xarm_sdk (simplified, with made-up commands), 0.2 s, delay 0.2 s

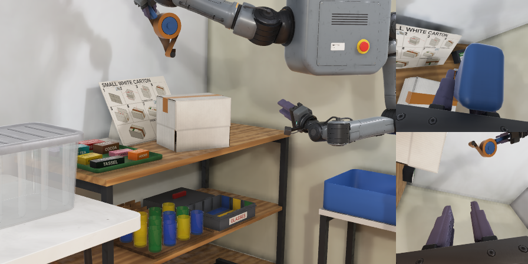R 220 70 221, 92 26 30, -39 40 83, 30. L 663 472 566, 69 -35 -63, 14 -79 60, 26. Base. Camera -1839 1105 551, 93 -32 -19, -32 -95 1
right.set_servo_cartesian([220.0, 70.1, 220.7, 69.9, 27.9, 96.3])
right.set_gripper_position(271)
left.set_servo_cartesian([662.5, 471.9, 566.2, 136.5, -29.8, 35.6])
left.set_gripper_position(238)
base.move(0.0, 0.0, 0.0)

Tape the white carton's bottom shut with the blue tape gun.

right.set_servo_cartesian([220.2, 70.3, 220.6, 70.0, 27.8, 96.4])
left.set_servo_cartesian([662.8, 471.9, 567.5, 135.9, -29.7, 35.9])
left.set_gripper_position(4)
base.move(31.9, -35.6, 1.1)
